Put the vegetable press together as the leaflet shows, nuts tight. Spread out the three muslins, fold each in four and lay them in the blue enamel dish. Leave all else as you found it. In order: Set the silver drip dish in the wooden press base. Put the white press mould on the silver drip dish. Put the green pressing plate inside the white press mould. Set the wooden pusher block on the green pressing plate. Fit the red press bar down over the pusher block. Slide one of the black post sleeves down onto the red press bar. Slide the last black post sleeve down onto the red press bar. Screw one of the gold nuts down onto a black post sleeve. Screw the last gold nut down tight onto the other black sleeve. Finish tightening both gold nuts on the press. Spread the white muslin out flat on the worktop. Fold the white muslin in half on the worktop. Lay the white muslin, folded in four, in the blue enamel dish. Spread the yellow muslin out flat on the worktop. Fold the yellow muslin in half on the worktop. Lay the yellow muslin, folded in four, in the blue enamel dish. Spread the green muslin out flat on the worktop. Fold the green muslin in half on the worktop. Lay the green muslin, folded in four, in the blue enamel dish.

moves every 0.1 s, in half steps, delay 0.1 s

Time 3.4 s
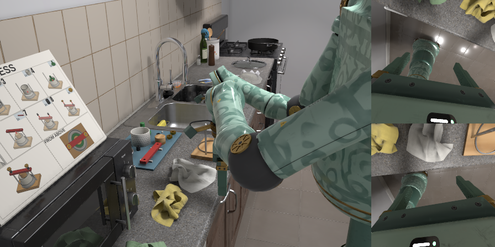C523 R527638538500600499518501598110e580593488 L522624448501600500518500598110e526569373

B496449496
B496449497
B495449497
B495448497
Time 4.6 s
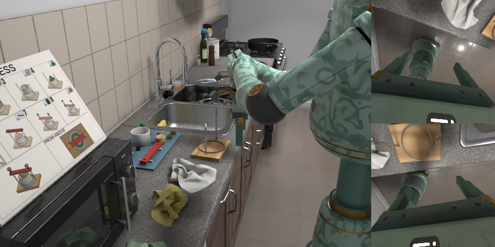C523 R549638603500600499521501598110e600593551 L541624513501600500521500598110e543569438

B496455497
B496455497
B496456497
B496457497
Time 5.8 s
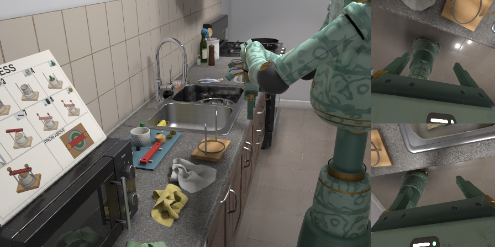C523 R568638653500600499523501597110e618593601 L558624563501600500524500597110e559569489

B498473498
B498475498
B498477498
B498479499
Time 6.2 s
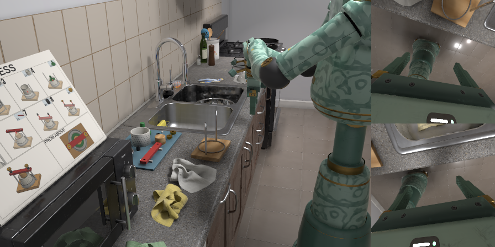C523 R573638664500600499524501597110e622593612 L562624574501600500524500597110e562569501

B498482499
B498484499
B499486499
B499488499
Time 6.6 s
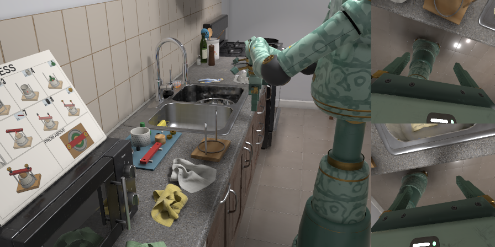C523 R576638672500600499524501597110e625593620 L565624582501600500525500597110e565569509

B499490499
B499493500
B500495500
hold
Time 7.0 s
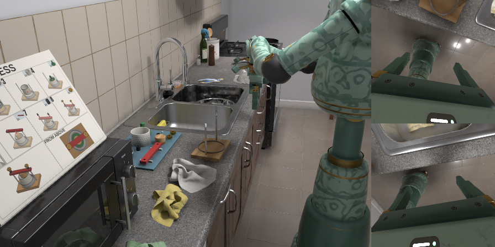C523 R577638676500600499524501597110e627593624 L566624586501600500525500597110e566569513

hold
hold
hold
hold
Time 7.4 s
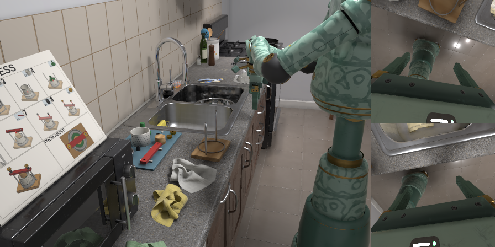C523 R577638676500600499524501597110e627593625 L566624586501600500525500597110e566569514

hold
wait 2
R498500501502496499500
R494500502506490498500
R489502505510484499500
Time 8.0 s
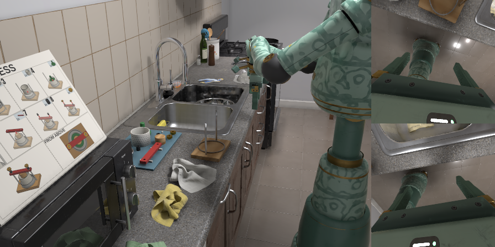C523 R577638676500600500523500597110e627593625 L566624586501600500525500597110e566569514

R481502507514476498500e501500498
R475502507518468499500e502502499
R467500507522462498500e503502497
R458500505527456499500e501502496
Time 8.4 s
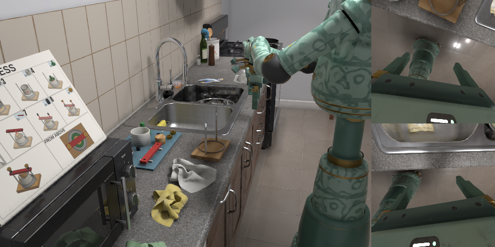C523 R573639677500600510506490599110e627593625 L566624586501600500525500597110e566569514

R447498503531450500500e501500496
R438498500533444500500e502502493
R423494491535436501500e502502493
R412492480538432504500e502502491
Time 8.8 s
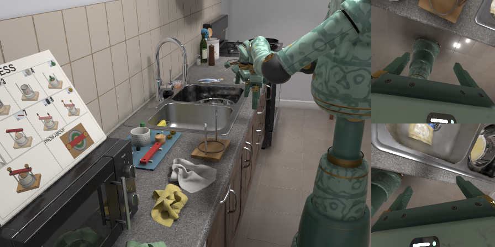C523 R562639678493595530470469590110e627593624 L566624586501600500525500597110e566569514

R402488464541426506500e504502491
R393484445541422508500e506504490
R387482422544418511500e506504490
R385480402547414515500e508504490
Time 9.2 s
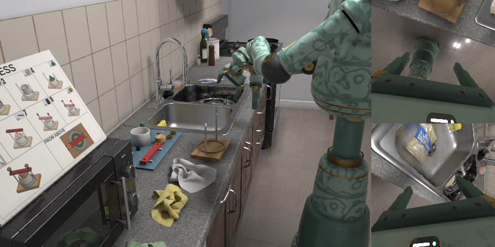C523 R541636671469583547433446551110e627594622 L566624586501600500525500597110e566569514

R396472395550416516500e510506491
R413454411561420519500e518508497
R429434428573424524500e526508504
R443422426579424527500e529508509
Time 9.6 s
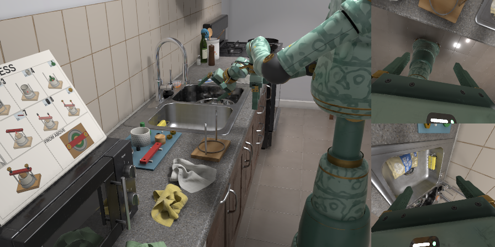C523 R519630651433559545429432482110e629595620 L566624586501600500525500597110e566569514

R458422403582424528500e532508510
R474430379584422530500e530506513
R490448366583418526500e525502524
R502478371586414521500e512496545
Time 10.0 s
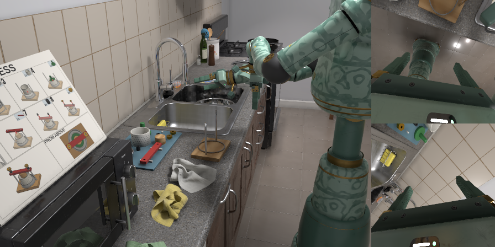C523 R510615631405521523470453417110e635596622 L566624586501600500525500597110e566569514

R517514392589414518500e500486564
R538548416588414512500e494478574
R564576436584412505500e495474576
R586594459579414500500e494472574
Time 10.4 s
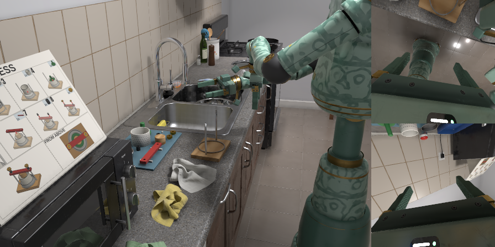C523 R515618605408512464538521410110e636593637 L566624586501600500525500597110e566569514

R598584472578410505500e489464575
R589536470578404515500e474454573
R578492467581394526500
R576478482580394531500
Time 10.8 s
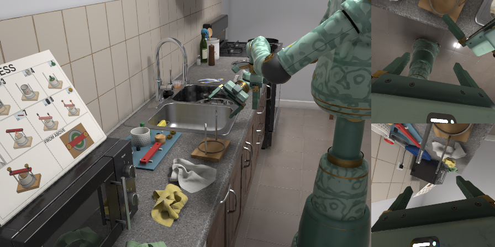C523 R532631598438536430573558465110e634587649 L566624586501600500525500597110e566569514

R578486513580398529500
R574496545576410523500
R565500574575418518500
R554500589571428512500e477438545
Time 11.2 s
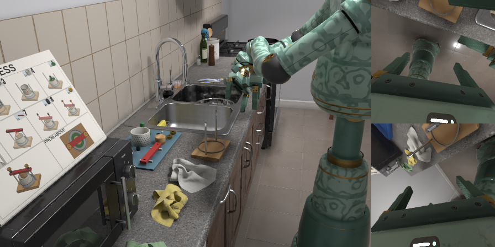C523 R550629602483574435547564561110e625571664 L566624586501600500525500597110e566569514

R542496599565438510500e482442540
R532490597557448506500
R524484593552456503500
R519480582546464502500
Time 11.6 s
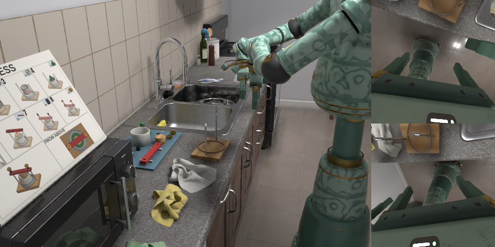C523 R558629620498594467513533594110e623563670 L566624586501600500525500597110e566569514

R512480571538472503500
R508482556529478501500
R506486540521486501500e497478511
R502490522513492501500
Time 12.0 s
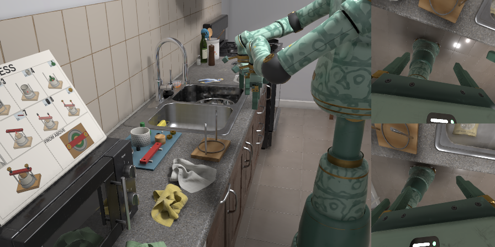C523 R561625636500600496489504599110e623556674 L566624586501600500525500597110e566569514

R501496510
hold
hold
hold
hold
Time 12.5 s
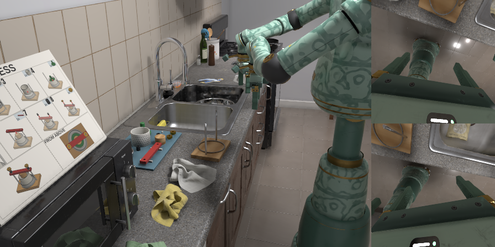C523 R561624638500600500487500599110e623555674 L566624586501600500525500597110e566569514

R501498498
hold
Re501506502 Le496504501
Re501510504 L502498499e494508500
Re499510504 Le492510500
Re499508504 Le492508500
R500498500e499510504 Le492510500
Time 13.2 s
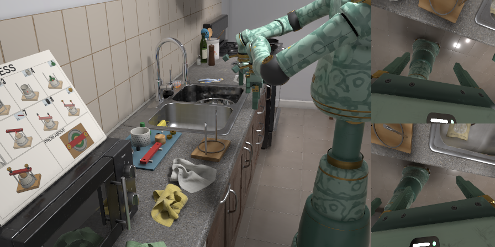C523 R561624638500600500487500599110e623557675 L566624586501600500525500597110e565571514

Re499512504 L500498500e490510501
Re500512506 Le490512501
R500498500e498514507 Le490512501
Re498514507 Le488512501
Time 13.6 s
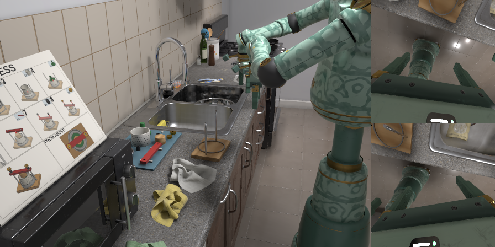C523 R561624638500600500487500599110e623559676 L566624586501600500525500597110e563573514

Re498516507 Le486512502
Re498518507 Le486514502
Re498520507 Le486514502
Re498520507 Le484512502
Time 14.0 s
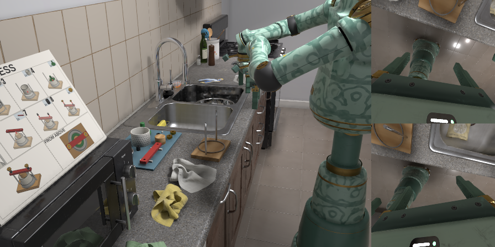C523 R561624638500600500487500599110e622562678 L566624586501600500525500597110e560576514

R500498500e496520507 Le482512503
Re496520507 Le483512505
Re496520507 Le483512505
Re495520505 Le483510505
